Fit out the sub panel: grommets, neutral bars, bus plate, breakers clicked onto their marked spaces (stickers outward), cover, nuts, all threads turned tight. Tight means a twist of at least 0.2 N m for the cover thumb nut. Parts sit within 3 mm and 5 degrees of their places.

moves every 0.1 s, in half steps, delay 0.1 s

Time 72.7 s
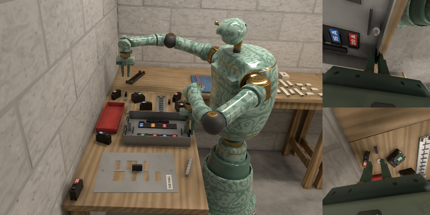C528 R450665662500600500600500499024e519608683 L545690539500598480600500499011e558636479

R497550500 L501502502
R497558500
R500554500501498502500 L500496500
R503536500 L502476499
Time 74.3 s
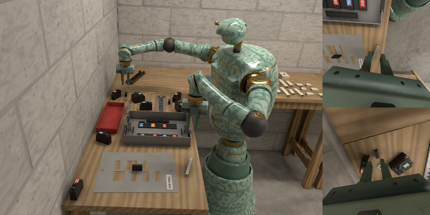C528 R450679661500600500600500500024e518615683 L542661503499600494598500482024e591623456

L497506424507512499500
L496518450504506499500
L499526473502502499500
L499518488
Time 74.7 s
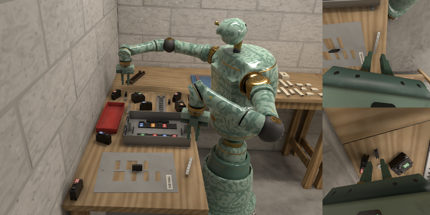C528 R450679661500600500600500500024e518615683 L541663487500600500596500474024e602625453

hold
hold
hold
R502524503
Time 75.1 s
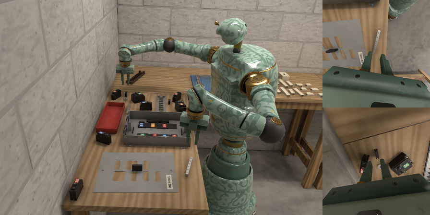C528 R450679661500600500600500500024e518615683 L541665485500600500596500473024e603626453

R504550505501502502500
R504564505
R502566503
R501558502
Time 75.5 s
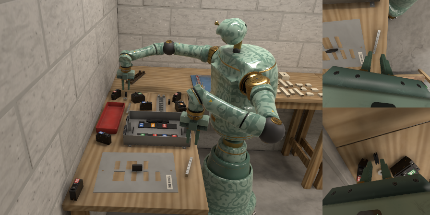C528 R450690662500600501600500499024e518620683 L541665485500600500596500473024e603626453

R500544500
R502522499
hold
R501500502
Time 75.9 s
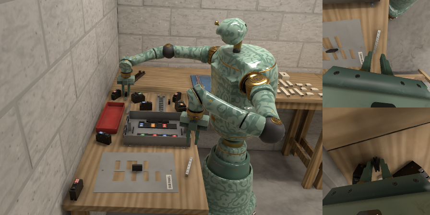C528 R450698662500600500600500499024e518625682 L541665485500600500596500474024e603626453

hold
R500500500500500500476
R502498499
hold
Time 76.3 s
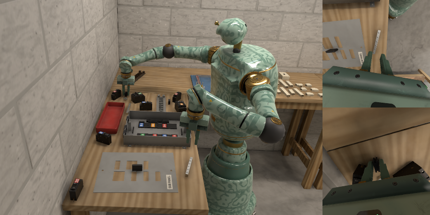C528 R450698662500600500600500499011e518625682 L541665485500600500596500474024e603626453

hold
R500494500
R500474500
R502450499
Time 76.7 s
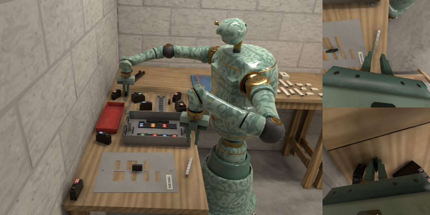C528 R450697662500600501600500499011e518625682 L541665485500600500596500474024e603626453

R503422488
R506402472499500498500
R511402446497500500500
R515416418496498498500
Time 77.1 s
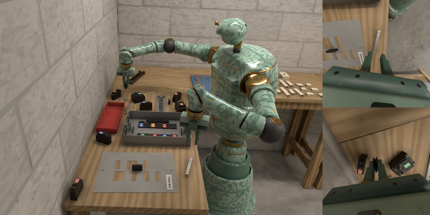C528 R451679658499600500600501499011e519617683 L541665485500600500596500474024e603626453

R517442398496498498500
R519466384494500499500
R521484377493500501500
R521494377492498499500
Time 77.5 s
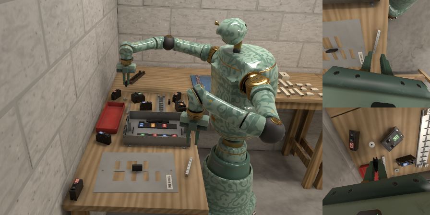C528 R454668635500600497600500500011e516610677 L541665485500600500596500474024e603626453

R520496376492498499500
R519498377493500501500
R521498377493500501500
R523496379493498501500
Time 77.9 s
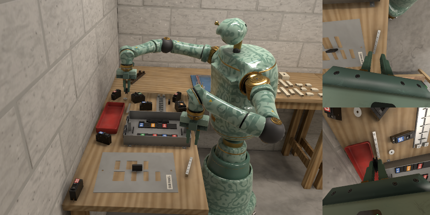C528 R458668607500600492600500500011e512610663 L541665485500600500596500474024e603626453

R519498384493498501500
R518504395
R514524423496500501500
R509544453
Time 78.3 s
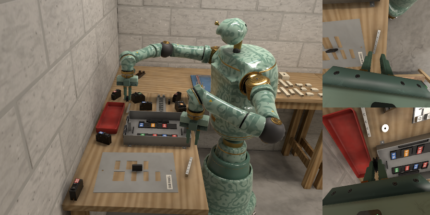C528 R462669583500599488600500502011e511612645 L541665485500600500596500474024e603626453

R503554480 L501498502
R501548494
R500532500
R501516502
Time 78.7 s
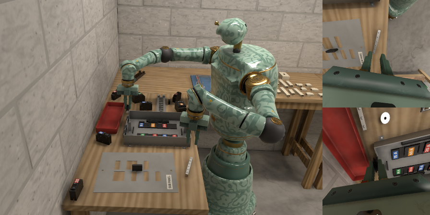C528 R463679579500599487600500501011e511618640 L541665485500600500596500473024e603626453

R500506503
hold
R501500502
hold
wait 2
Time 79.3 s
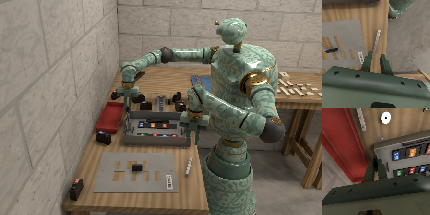C528 R463681579500599487600500501011e511620640 L541665485500600500596500474024e603626453

R501500502
R504506502500498497500
R506510501
R506510501
R504508502502500499500
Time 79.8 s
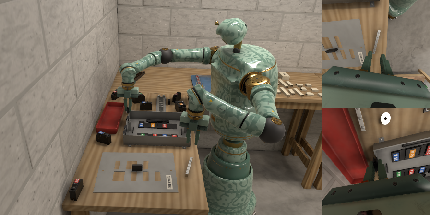C528 R464683579501599487600499502011e511620640 L541665485500600500596500474024e603626453

R504508505
R502508506
R501508507
R501508507
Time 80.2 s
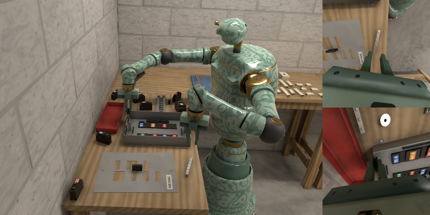C528 R464685580502599488600498502011e511621640 L541665485500600500596500474024e603626453

R501510504506500501500
R500512503510500500500
R501516502514500499500
R501514502513500500500
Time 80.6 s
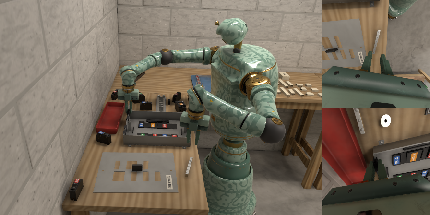C528 R464686580502600492600498502011e511622639 L541665485500600500596500474024e603626453

R501514502510500500500
R501512502508500501500
R501512502508500501500
R500512500506500501500
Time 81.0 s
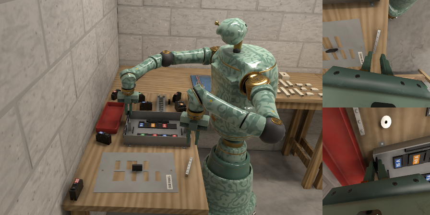C528 R464689580502600499600498502011e512622633 L541665485500600500596500473024e603626453

R500510500
R503508500
hold
R501504502502500499500
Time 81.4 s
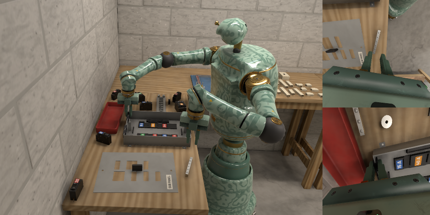C528 R464691580501600501600499502011e512623631 L541665485500600500596500473024e603626453

hold
hold
hold
R500500500
hold
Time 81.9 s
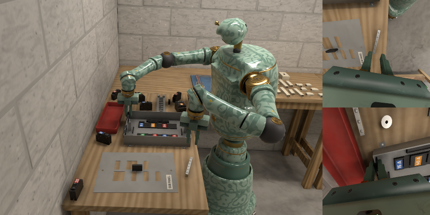C528 R464691580502600501600498502011e513623631 L541665485500600500596500474024e603626453

hold
hold
R501500502500500500513
R501502502
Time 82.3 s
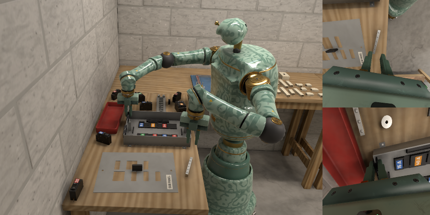C528 R464691580502600502600498502013e513623630 L541665485500600500596500474024e603626453

R502502499
R502500499
hold
hold
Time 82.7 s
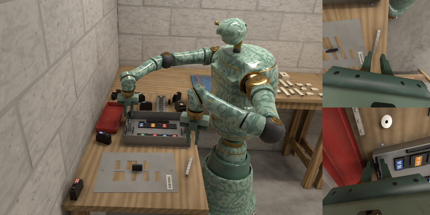C528 R464691580502600502600498502024e513624630 L541665485500600500596500474024e603626453

R501492502
R501472502
R504448502
R510426510
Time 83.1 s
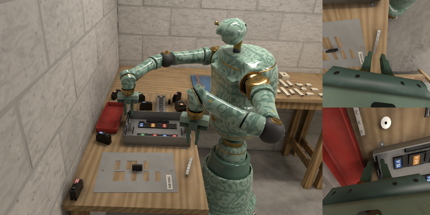C528 R464687580502600502600498502024e512622631 L541665485500600500596500474024e603626453

R523416523
R544432547
R563458568498500501500
R576480582
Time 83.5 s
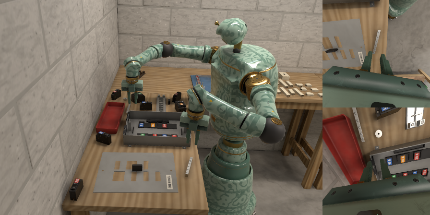C528 R471672587501600502600499502024e511611642 L541665485500600500596500474024e603626453

R581492589
R585498591
R587498592
R587498592499502498500
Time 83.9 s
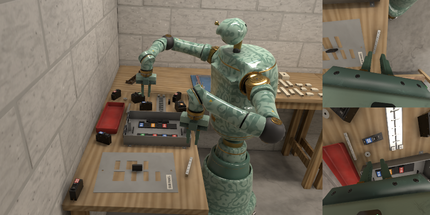C528 R489670606500600501600500502024e514608670 L541665485500600500596500474024e603626453

R584498592
R584500592
R583500590
R578500584
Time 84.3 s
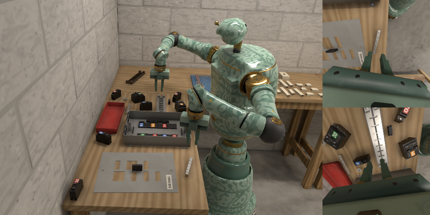C528 R507670626500600500600500501024e525608693 L541665485500600500596500474024e603626453

R569504573502500499500
R549514553
R531526534
R516536518
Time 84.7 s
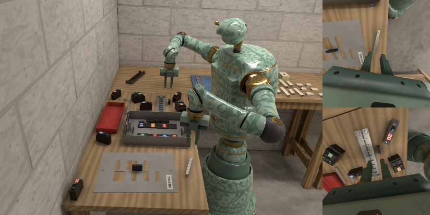C528 R520672639500600500600500501024e539611708 L541665485500600500596500474024e603626453

R508538507
R504526502
R503514500
hold
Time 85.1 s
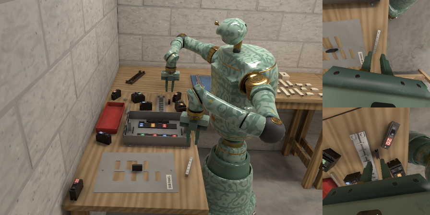C528 R522678641500600500600500501024e541614710 L541665485500600500596500474024e603626453

R500502500
hold
hold
R501502502500502500497
R503524500
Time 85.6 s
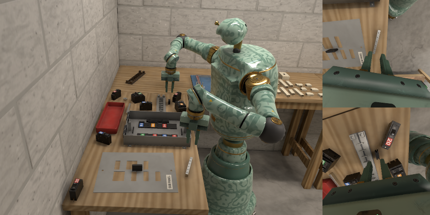C528 R522679641500600500600500501024e540615710 L541665485500600500596500474024e603626453

R504548499501500502500
R506562501
R504566502
R503558500
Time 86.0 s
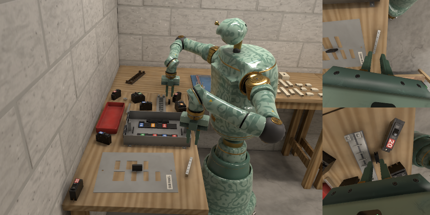C528 R522688641500600501600500501021e539618709 L541665485500600500596500474024e603626453

R501544502
R500524500
hold
hold
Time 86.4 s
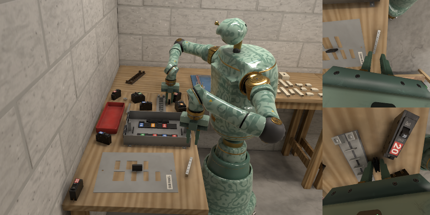C528 R522698641500600501600500501021e538622708 L541665485500600500596500474024e603626453

hold
R501498502500500500479
hold
hold
hold
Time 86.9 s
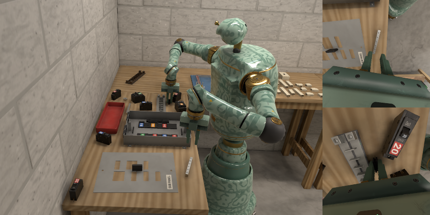C528 R523698641500600500600500501011e538622708 L541665485500600500596500474024e603626453

R500488500
R500466500
R499448496
R494438489
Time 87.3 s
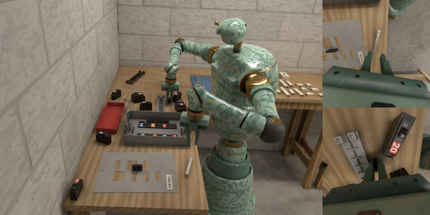C528 R522695641500600500600500501011e539621709 L541665485500600500596500474024e603626453

R493434481
R496430468497500500500
R503434458e475464474
R509448453497500500500
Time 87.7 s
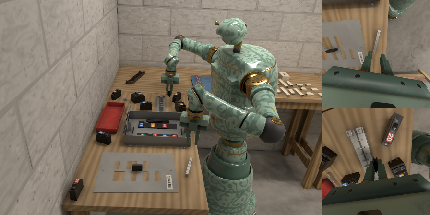C528 R521680637499600500600501501011e537616707 L541665485500600500596500474024e603626453

R517460437496500498500
R529468414494500499500
R540476395493500501500
R550486385492498499500
